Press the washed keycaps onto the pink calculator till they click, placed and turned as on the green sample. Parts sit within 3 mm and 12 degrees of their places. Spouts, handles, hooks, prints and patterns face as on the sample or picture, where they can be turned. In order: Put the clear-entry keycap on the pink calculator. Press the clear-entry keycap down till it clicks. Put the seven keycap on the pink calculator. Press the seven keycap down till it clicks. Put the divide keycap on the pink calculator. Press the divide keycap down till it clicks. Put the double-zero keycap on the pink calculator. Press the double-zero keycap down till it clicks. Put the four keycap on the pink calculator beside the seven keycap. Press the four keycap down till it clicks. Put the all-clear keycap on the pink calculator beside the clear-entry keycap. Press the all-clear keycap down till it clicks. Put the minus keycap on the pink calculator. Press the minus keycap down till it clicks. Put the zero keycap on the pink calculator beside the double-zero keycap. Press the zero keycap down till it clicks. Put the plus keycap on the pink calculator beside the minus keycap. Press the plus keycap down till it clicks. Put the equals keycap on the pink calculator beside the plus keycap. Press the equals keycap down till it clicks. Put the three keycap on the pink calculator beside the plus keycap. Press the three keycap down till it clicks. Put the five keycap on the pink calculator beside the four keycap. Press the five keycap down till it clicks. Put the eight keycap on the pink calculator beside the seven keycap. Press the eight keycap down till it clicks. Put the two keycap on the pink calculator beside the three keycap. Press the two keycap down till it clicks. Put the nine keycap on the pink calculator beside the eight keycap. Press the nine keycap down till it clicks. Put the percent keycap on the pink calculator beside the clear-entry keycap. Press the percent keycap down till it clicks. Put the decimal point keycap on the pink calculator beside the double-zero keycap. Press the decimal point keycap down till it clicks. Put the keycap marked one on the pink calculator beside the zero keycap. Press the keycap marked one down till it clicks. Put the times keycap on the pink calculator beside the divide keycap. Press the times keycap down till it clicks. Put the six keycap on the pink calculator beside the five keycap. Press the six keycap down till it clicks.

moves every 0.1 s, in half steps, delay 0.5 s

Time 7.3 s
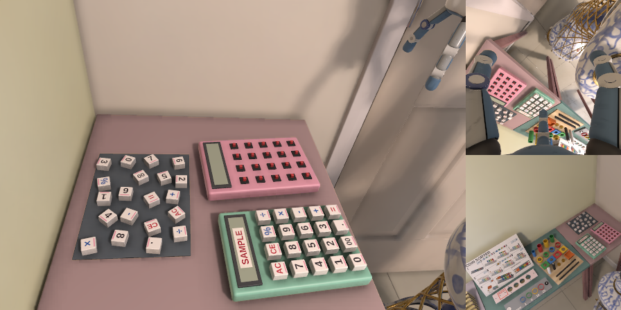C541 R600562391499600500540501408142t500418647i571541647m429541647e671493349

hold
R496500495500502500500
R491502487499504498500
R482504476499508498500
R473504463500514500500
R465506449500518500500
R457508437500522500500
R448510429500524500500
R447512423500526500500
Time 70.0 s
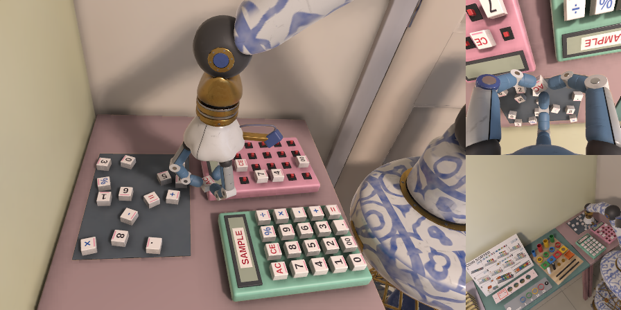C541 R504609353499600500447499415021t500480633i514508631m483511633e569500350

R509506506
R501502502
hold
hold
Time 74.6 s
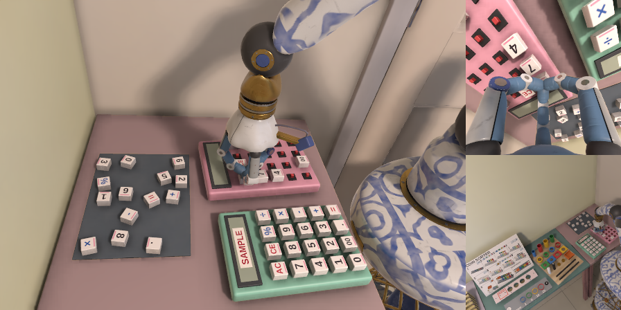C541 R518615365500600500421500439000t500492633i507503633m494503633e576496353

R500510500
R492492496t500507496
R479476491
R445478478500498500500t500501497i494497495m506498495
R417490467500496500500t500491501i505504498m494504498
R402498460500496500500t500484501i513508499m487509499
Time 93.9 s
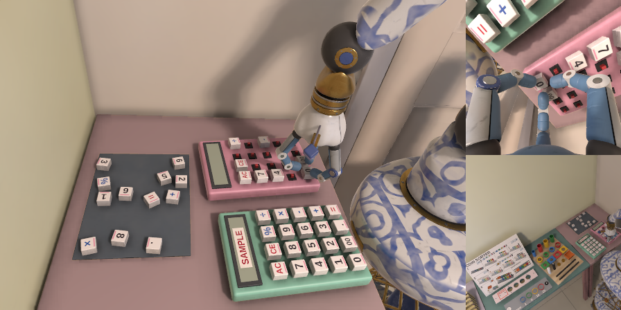C541 R548614371500600500439500579021t500481633i516509632m483510632e599488358

Rt500504500i496498500m504498500
Ri497498501m503498501
Rt500503502i498499502m502499502
Rt500504501i497498501m503498501
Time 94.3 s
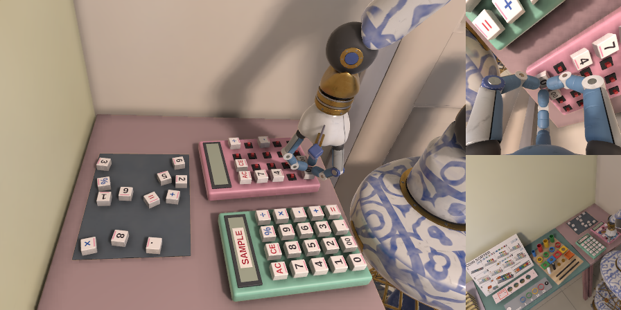C541 R550614371500600500439500579011t500486632i512507632m488507632e600488359

Rt500504500i496498500m504498500
Rt500501499i499499499m501499499
R500502500t500503498i496498497m504498497
R500504500
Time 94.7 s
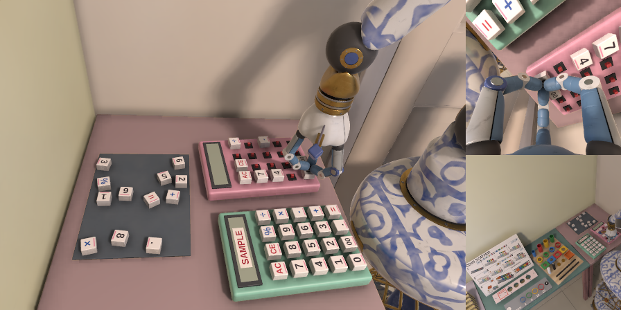C541 R550614371500600500439500579003t500490632i508505632m492505632e600488359

R500506500
R500508500
R500508500
R500510500t500504498i495497497m505497497
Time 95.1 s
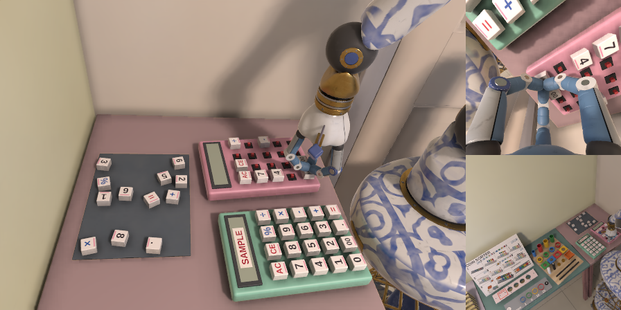C541 R550614371500600500439500579000t500492633i507504634m493504634e600488359

R500512500t500506496i491495494m509495494e484504485
R500512500t500508495i490494493m510494493
hold
hold
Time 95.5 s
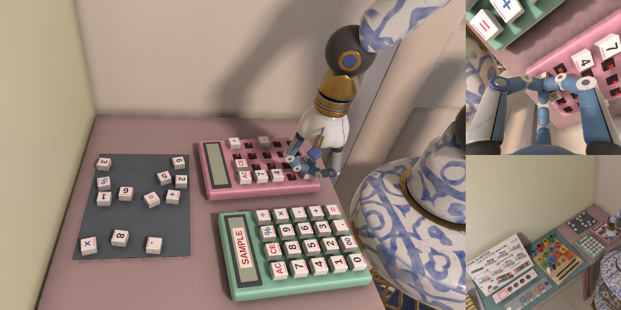C541 R550615371500600500439500579000t500492633i507504633m493504633e599488358

hold
R490490497
R475476493500498500500
R448478486500486500500t500501497i496499496m503498496
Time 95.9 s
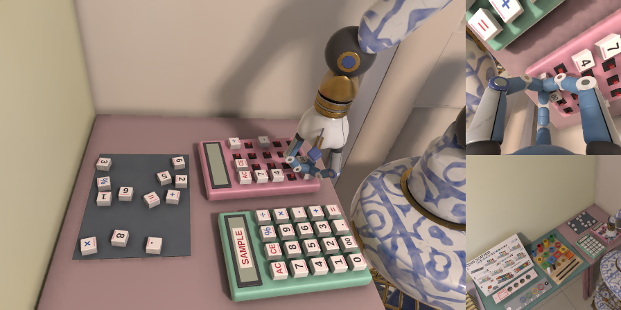C541 R550615372500600500439500579000t500493632i507503632m493504632e598489357

R419488477500470500500t500490501i507504500m493504500
R400496471500450500500t500484501i514508501m486508501
R396498472498438501500t500485502i514508502m486508501
R396500472498432501500t500491500
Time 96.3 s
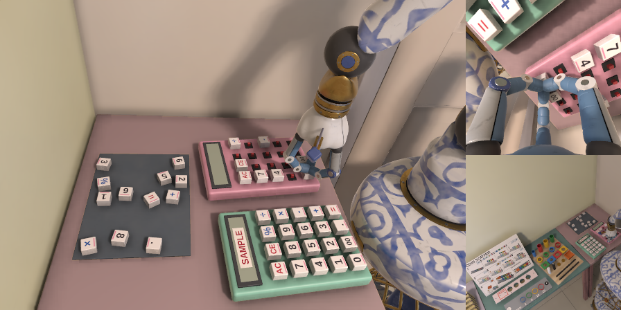C541 R549615371500600500439500579000t500493632i506503632m494504632e598489357

R395500470498432501500
R393500469498432501500
R393500471498432501500
R396502472500432503500
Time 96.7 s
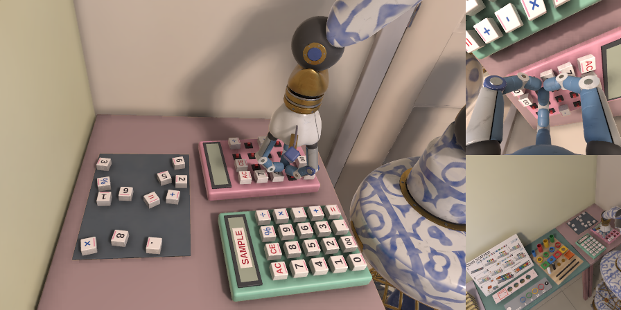C541 R533611366500600501423500564011t500485633i511506631m489506632e589492350

R402504474500432503500
R420516479500440503500
R442528485498454501500
R470530492498470501500
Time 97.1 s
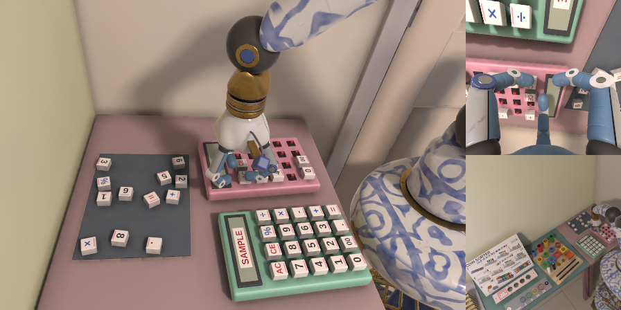C541 R510612360501600500402501518031t500476633i521511633m480512632e573499346

R488526497500484503500
R497514500
hold
hold
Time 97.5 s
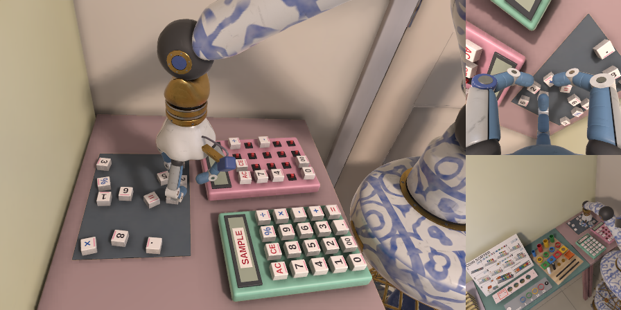C541 R490614353501600500405501469032t500476633i521511633m479512632e559509345

hold
R500506500500498500500
R498512501
R498514501500500500500
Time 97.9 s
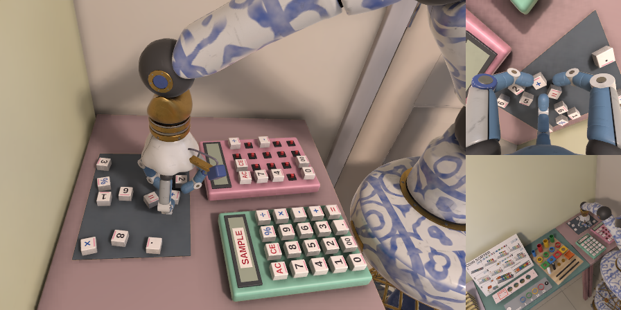C541 R485619352500600500410500455032t500476633i521511633m479512632e554513346

R500512500
hold
R500502500
Rt500504500i497499500m502499500
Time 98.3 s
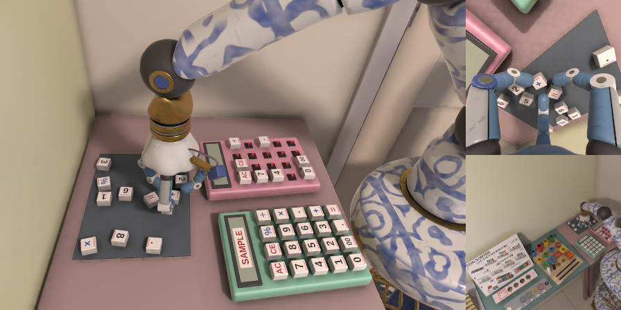C541 R485619352500600500411500455032t500476633i521511633m479512632e554513346

Rt500506500i495498500m504497500
hold
Rt500504500i495497500m504497500
Rt500499499i499499499m501499499
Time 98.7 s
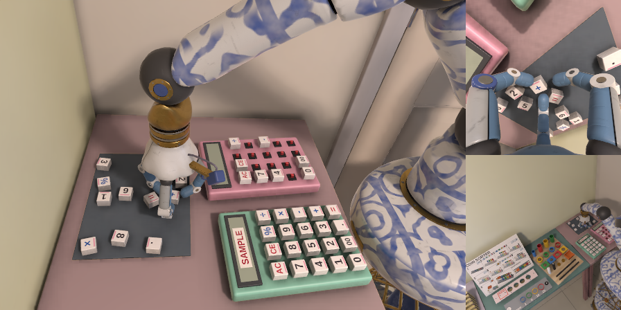C541 R485622352500600500411500455032t500476633i521511633m479512632e553515346

Rt500500498i499499498m502498498
Rt500502498i498499498m504497497
Rm503498499
hold
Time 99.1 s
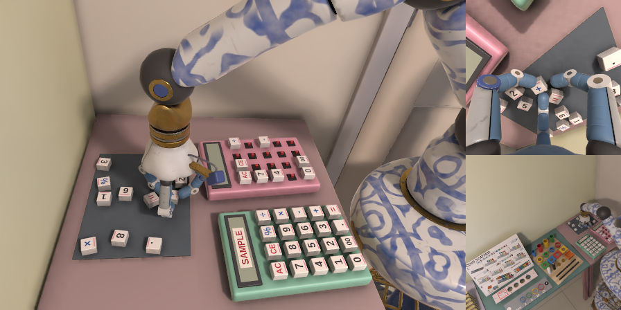C541 R485622352500600500411500455024t500480633i517510633m482511633e553515346

hold
Rm502497498
hold
R500496500
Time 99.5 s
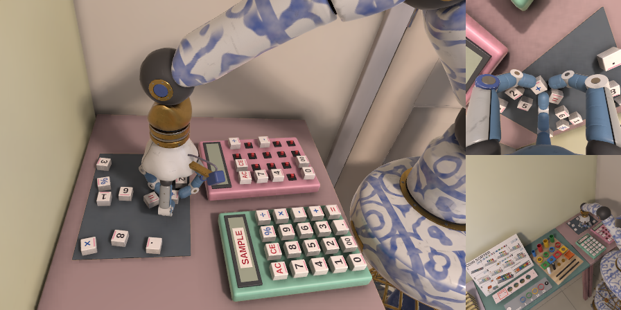C541 R485622352500600500411500455022t500480632i515508631m483510632e553515346

R500490500
R500474500e510492493
R504458502
R518448512500496500500
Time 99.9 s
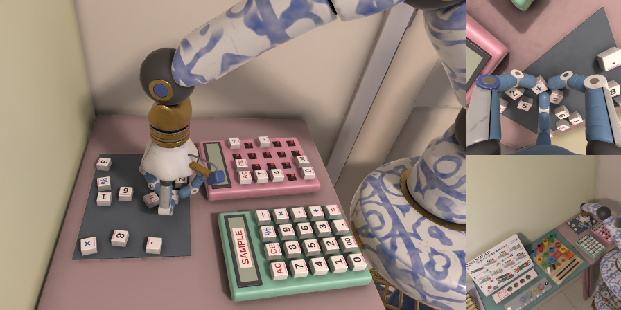C541 R485622352500600500411500455021t500480632i513508631m483511633e553515346

R533448525500494500500
R552464541500492500500
R569486551499492498500
R575496557499492498500
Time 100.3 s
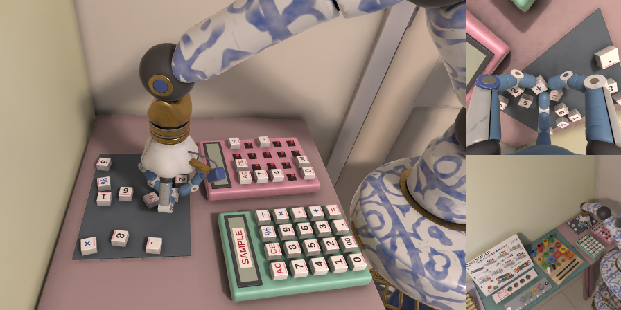C541 R485619352500600500411500455021t500480632i513508631m483511633e554514345

R577500558502492499500
R578500557502492499500
R577500555499492498500
R575500557499492498500
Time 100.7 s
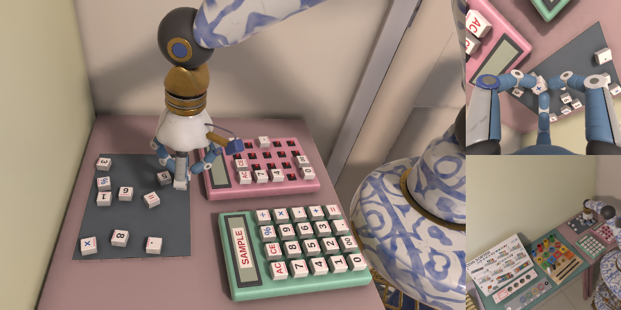C541 R492609358499600500413499451021t500480632i513508631m483511633e562506348

R575500557502492499500
R575498557502492499500
R570498553500492497500
R559502544500492497500
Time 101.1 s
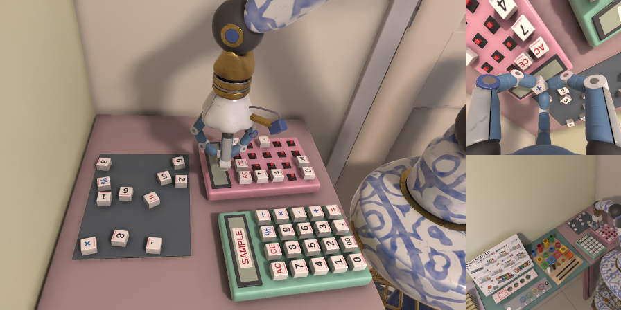C541 R509609370499600500416499446021t500480632i513508631m483511633e573498355

R546506536502492499500
R532508524500494500500
R521508515499496498500
hold
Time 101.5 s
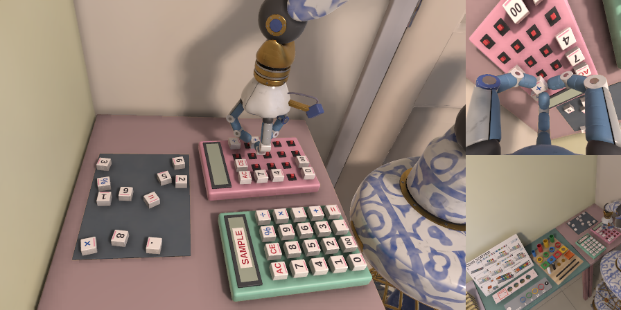C541 R525609383499600500419499441021t500480632i513508631m483511633e583493361

R501502502502500499500
hold
hold
R500510500500504500500
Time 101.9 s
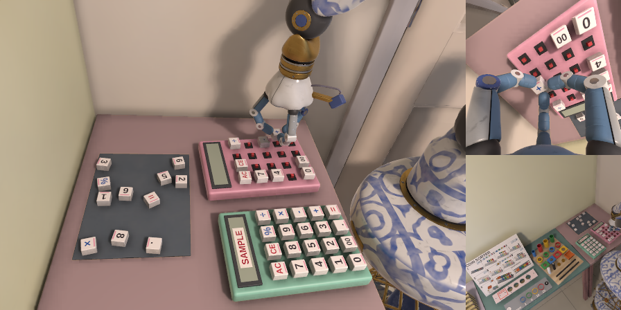C541 R536610391499600500423499436021t500480632i513508631m483511633e588491364

R502520499500506500500
R502518499
R500510500
R500506500
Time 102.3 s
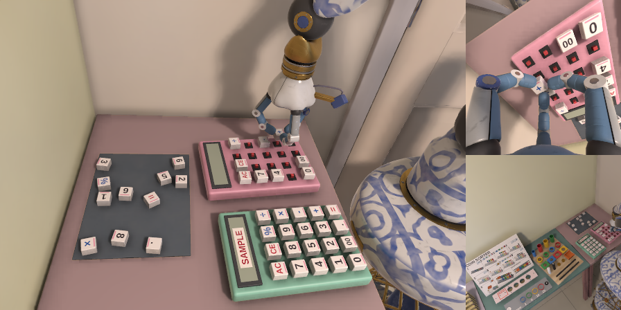C541 R537611392500600500423500436021t500480632i513508631m483511633e588491364

R500504500
R500502500
hold
hold
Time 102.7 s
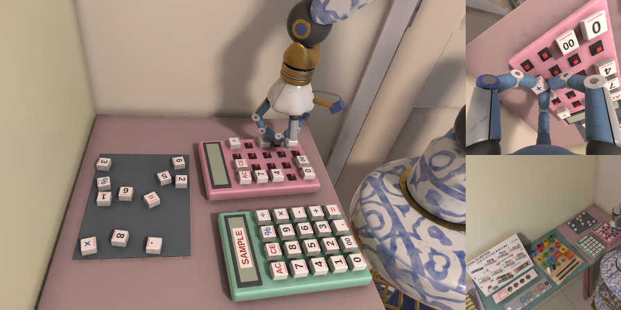C541 R537614392500600500422500438021t500480632i513508631m483511633e586492364

Rt500501500m501498499
Rt500500499m501500500
Rt500499500i501501500m499501500
Rt500498500i502501500m498501500
